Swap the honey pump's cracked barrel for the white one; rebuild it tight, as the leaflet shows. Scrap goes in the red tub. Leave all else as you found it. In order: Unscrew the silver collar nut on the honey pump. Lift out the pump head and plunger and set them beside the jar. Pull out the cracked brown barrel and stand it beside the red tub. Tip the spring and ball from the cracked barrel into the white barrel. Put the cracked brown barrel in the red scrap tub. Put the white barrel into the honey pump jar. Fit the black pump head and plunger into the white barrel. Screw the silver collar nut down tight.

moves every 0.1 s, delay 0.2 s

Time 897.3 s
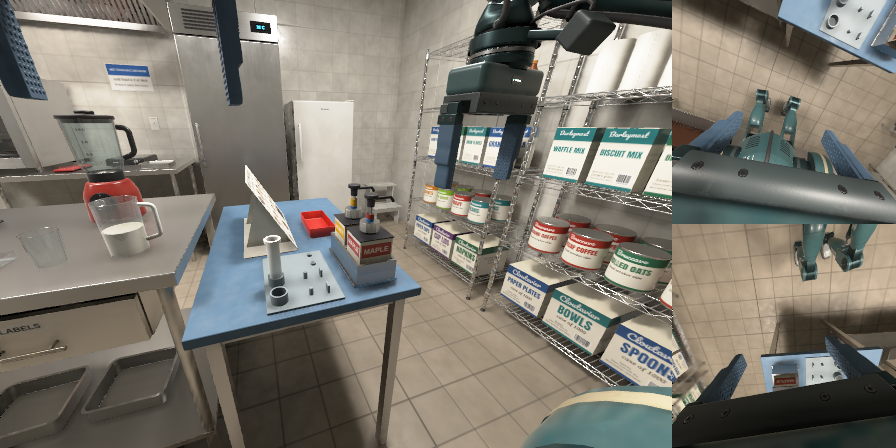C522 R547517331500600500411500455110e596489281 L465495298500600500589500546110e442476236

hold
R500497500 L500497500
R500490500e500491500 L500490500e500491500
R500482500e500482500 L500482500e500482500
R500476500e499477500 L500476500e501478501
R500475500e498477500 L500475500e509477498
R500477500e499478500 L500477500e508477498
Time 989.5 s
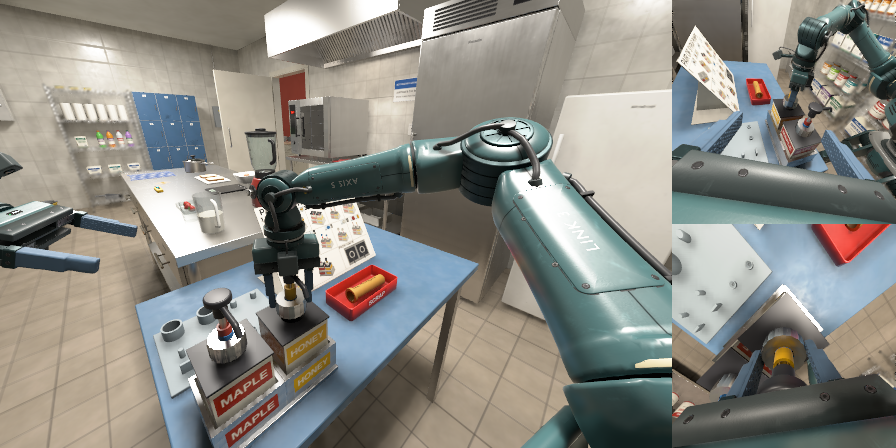C522 R479579345500600500599500512057e549508324 L415543333588538527530499405110e384544249

R500500500500457500500e502507504
R500500501500442500500
R500500500500439500500
R500500500500439500500
R500500500500439500500e504509504
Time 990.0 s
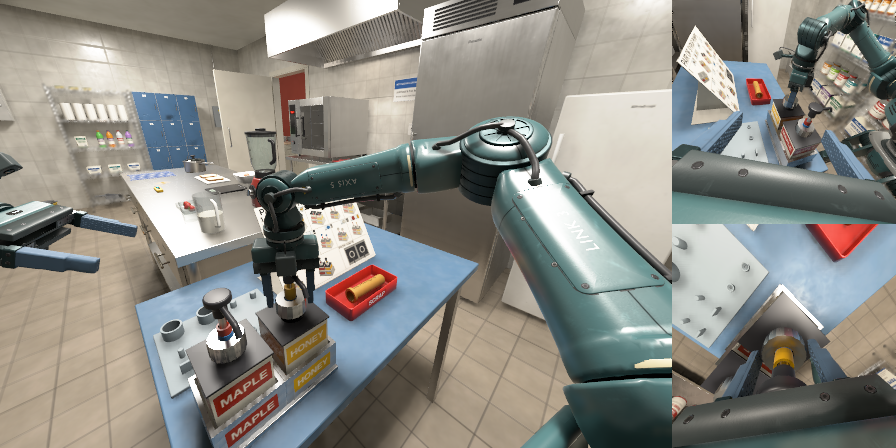C522 R479579345501600500592499538064e550511325 L415543333588538527530499405110e384544249

R500500501500439500500
R500499500501439500500
R500500500500440501500
R500500500500458500487e502505502
R500500501500503500500
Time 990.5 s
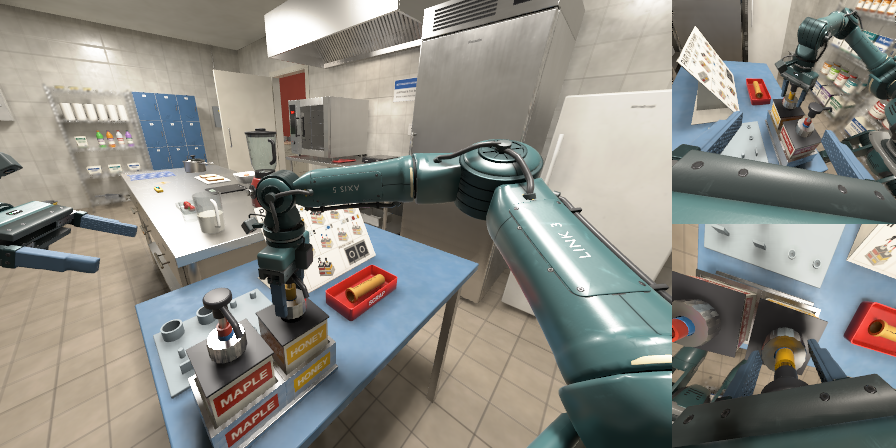C522 R479579344501600501506499600064e552517328 L415543333588538527530499405110e384544249

R500500500500542500500
R500500500500559500500e498489496
R500500500500561500500
R500500500500561500500
R500500500499561500500e497489494
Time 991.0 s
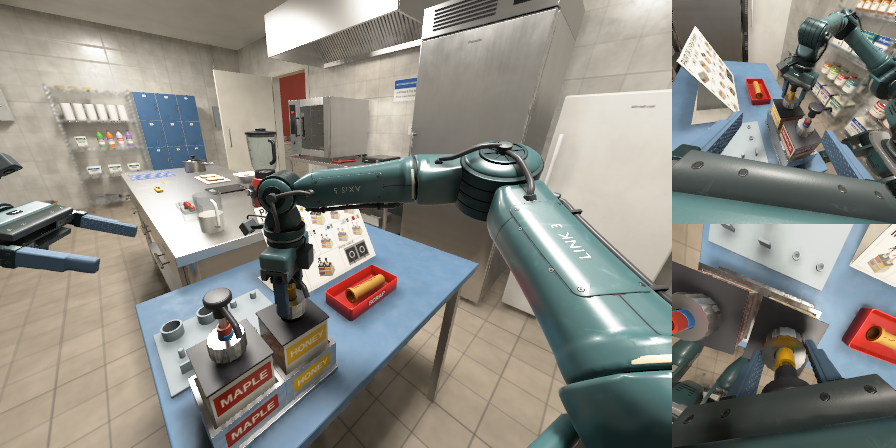C522 R479579345501600500543499590057e551514326 L415544333588538527530499405110e384545249

R500500500499561500500
R499500500500561500500
R499500500500561500500
R500500500500543500510
R500500500500497501507
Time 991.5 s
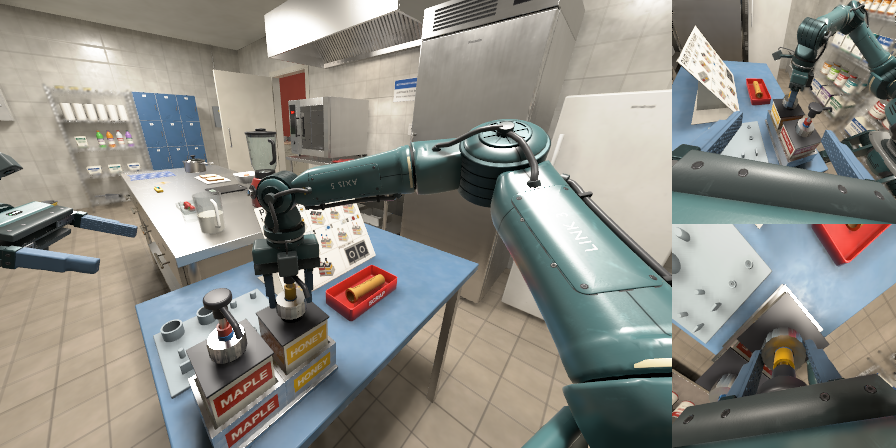C522 R479579345501600500600499501057e548508324 L415543333588538527530499405110e384544249

R500500500500457501500e504507504
R500500500500441500500
R500500500501439500500
R500500500500439501500
R500500500500439501500e504510505
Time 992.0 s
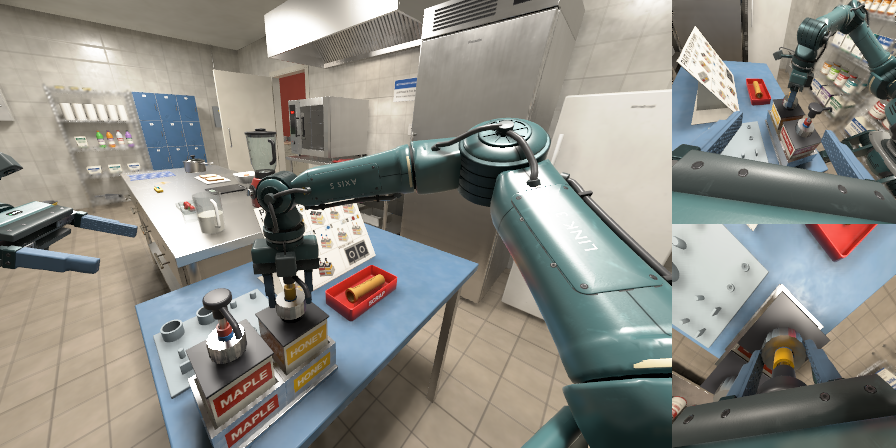C522 R479579344501600500592499538059e550511325 L415543333588538527530499405110e384544249

R500500501500439500500
R500500500501439500500
R500500500500439500500
R501500500500449500500e502506502
R500500501500472500500
